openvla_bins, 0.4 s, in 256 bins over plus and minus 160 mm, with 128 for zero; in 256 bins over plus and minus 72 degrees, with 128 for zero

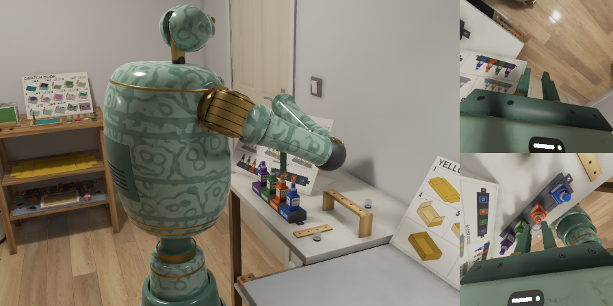R 184 43 1462, 3 94 34, -15 35 -93, 21. L -61 -88 1805, 3 95 32, -70 -21 69, 24. Base. Camera 691, -3 -94 -33

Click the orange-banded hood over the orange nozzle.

127 133 129 128 128 128 1 128 128 128 128 128 128 55 128 128 128
